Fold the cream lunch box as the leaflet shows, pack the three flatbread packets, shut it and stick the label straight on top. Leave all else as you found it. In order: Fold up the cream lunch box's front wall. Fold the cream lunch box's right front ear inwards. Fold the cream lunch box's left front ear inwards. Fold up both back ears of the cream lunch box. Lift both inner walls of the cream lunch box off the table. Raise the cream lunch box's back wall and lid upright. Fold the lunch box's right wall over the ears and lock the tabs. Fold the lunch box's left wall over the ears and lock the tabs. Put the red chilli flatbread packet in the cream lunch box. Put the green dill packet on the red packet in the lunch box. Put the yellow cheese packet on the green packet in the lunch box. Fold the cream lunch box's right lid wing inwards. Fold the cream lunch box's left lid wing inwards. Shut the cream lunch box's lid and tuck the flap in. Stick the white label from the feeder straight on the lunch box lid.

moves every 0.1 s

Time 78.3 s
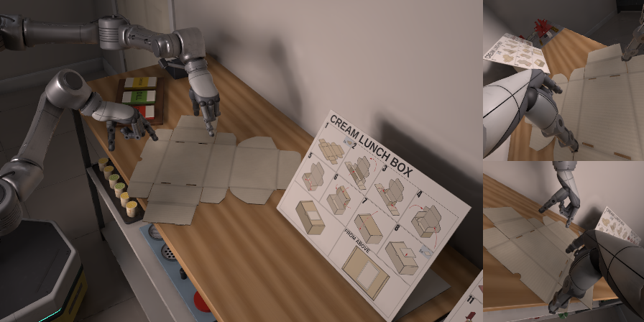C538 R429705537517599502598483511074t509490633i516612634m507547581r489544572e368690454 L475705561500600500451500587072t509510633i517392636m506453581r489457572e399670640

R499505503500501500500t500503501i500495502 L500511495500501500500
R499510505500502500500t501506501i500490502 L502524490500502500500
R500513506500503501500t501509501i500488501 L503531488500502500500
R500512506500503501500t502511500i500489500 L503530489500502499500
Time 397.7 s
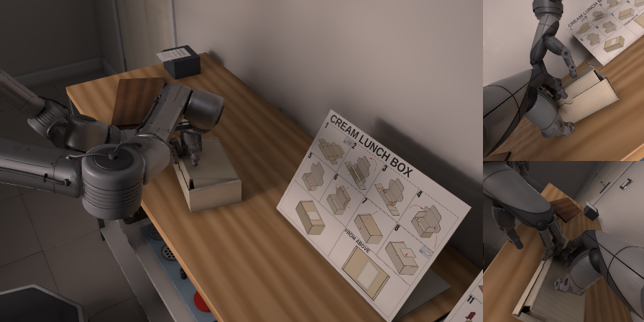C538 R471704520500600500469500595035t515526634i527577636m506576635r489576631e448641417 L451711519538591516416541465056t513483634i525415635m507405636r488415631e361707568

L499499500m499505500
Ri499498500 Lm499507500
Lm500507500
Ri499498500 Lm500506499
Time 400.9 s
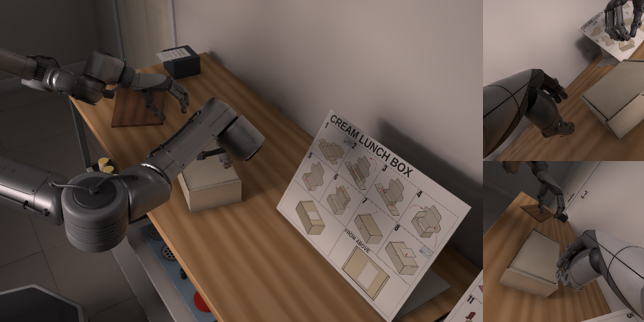C538 R495694501497597526485474595009t517539633i525563635m506565635r489565631e444644401 L454695563539592505409540490049t513482634i525417635m506417635r488417631e344689608

R499499500t501515495i499492497m500495498 L498494552501501495500t501496500i500505500m500504500r500505500e471482527
Rt500500501i500499500m500499500 L491496552501499496500t501496500m500504500
R498499500t500505499i500497499m500499500 L484498550500497497500m500501500
Rt500509496i499494498m500497499 L480498549501495497500t501484497i499508498m500504499
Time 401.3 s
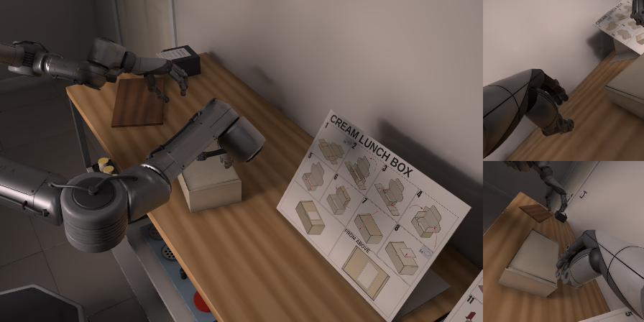C538 R495694501497597526486474595004t517542633i525561634m506563635r489565631e444644401 L452693585544590506411544490039t514477634i525422635m506422635r488422631e330682619

Rt499496501i500502501m500501501 L477499549501494496500t500499500i500501500m500501500
L476499549501494496500t500493499i500504500m500503500
Rt498491503 L477499550501494497500t499507501i501496501m500499501e465489509
Rm500501500 L477499550501493497500e467488508
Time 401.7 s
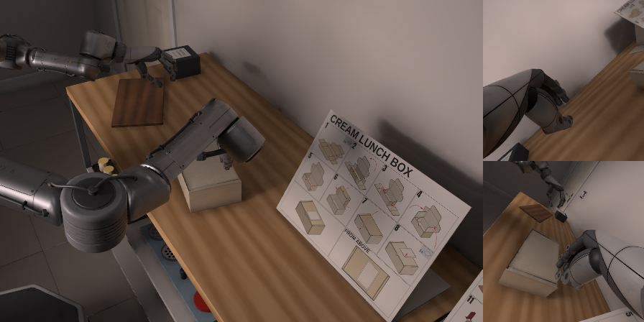C538 R494694501497597526486474596008t517539634i525563635m506563636r489565631e444644401 L442693606548587510414549484030t515471633i525426635m506424635r488422631e313678623

L477499549501493497500e468490505
L477499549501494497500
L477498549502494497500
L477499549501494497500
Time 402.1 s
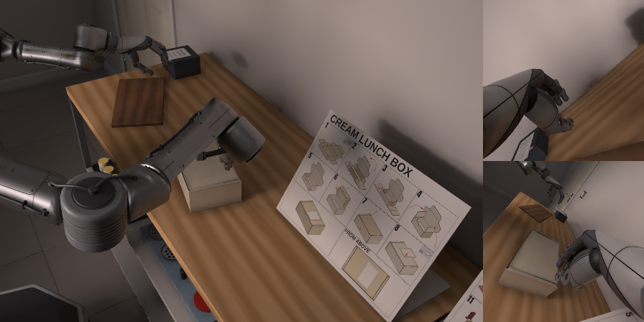C538 R494694501497597526486474596009t516538634i525563635m506564635r489565631e444644401 L433692628550585516418553477037t514476634i525423635m506422635r488422631e299674625

L477499549501494497500
L477499549501494497500
L477499549502493497500
L477498548502493497500
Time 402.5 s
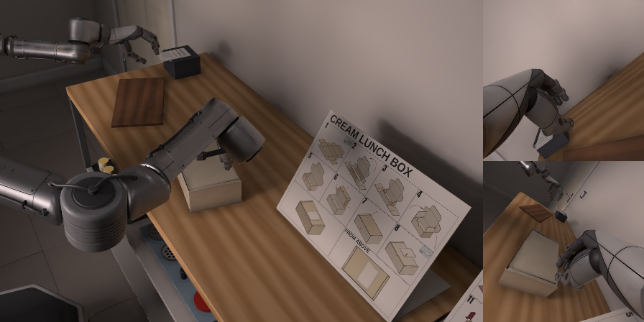C538 R494694501497597526486474596009t516538634i525563635m506564635r489565631e444644401 L423692649552583521423556471037t514476634i525423635m506422635r488422631e290672624

L477498548501494497500
L478499548501494497500
L479501547501494497500
L483505543502494496500
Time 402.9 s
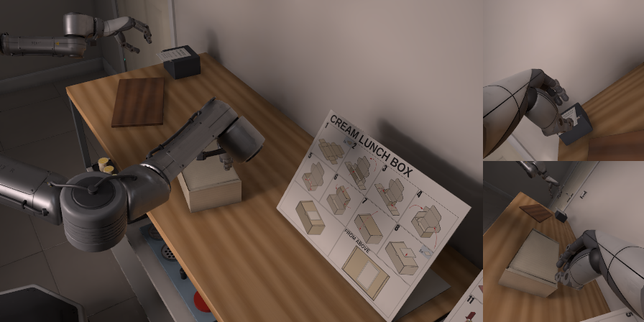C538 R494694501497597526486474596009t516538634i525563635m506564635r489565631e444644401 L414692670554580526428560465037t514476634i525423635m506422635r488422631e285671623

L495519533503496494500
L506531520504498493500
L508524508
L503509501
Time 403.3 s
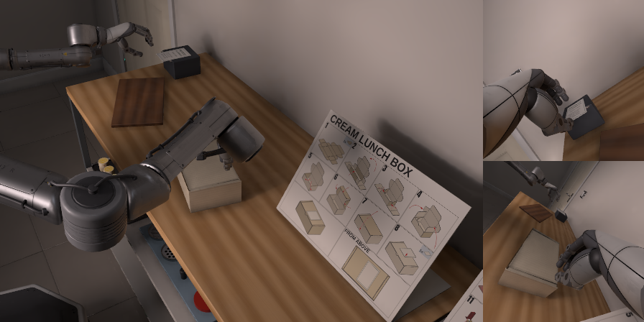C538 R495695502497597526486474596009t516538634i525563635m506564635r489565631e444644401 L414702680559575531434566465037t514476634i525423635m506422635r488422631e290684617

hold
hold
hold
hold
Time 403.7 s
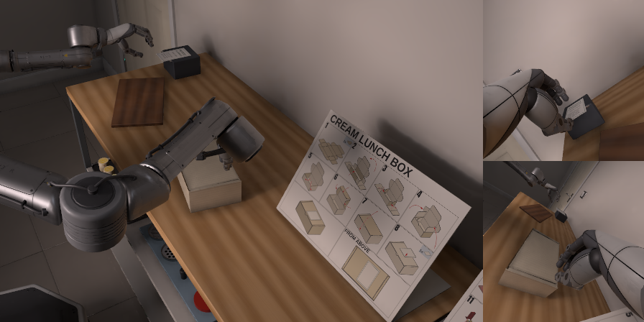C538 R494694501497597526486474596009t516538634i525563635m506564635r489565631e444644401 L414702680559575531434567465037t514476634i525423635m506422635r488422631e290684616

L501498498
L501498498
hold
hold
hold
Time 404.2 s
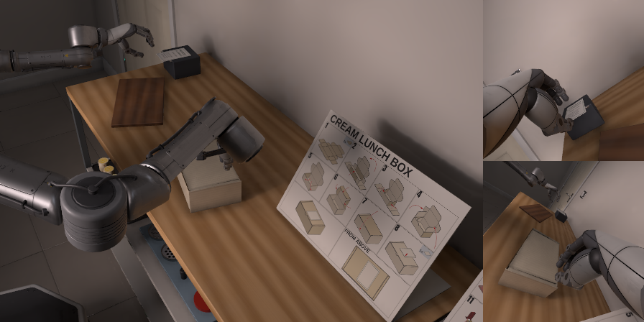C538 R494694501497597526486474596009t516538634i525563635m506564635r489565631e444644401 L415702680559575531434567465037t514476634i525423635m506422635r488422631e291684616

Le505507497
Le507513492
Le510517489
Le512519486
